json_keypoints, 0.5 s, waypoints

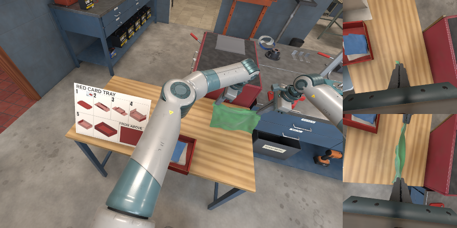R 819 -162 1049, 19 20 -96, 98 0 19, 3. L 811 57 1047, 20 16 -97, 98 -7 19, 2. Base. Camera 167 178 1650, 62 12 -78, 29 -95 8
{"right": {"points": [796.4, -185.8, 1164.1, 808.1, -162.0, 1046.5, 830.3, -161.9, 1050.9]}, "left": {"points": [787.9, 37.2, 1163.1, 822.2, 56.0, 1049.1, 800.6, 57.6, 1045.0]}, "base": [0.0, 0.0, 0.000]}

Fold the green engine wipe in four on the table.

{"right": {"points": [735.0, -190.2, 1089.1, 758.0, -165.8, 973.3, 779.3, -165.9, 979.7]}, "left": {"points": [726.1, 37.3, 1088.8, 770.7, 56.2, 978.5, 749.6, 57.8, 972.4]}, "base": [-0.1, 0.0, 0.000]}
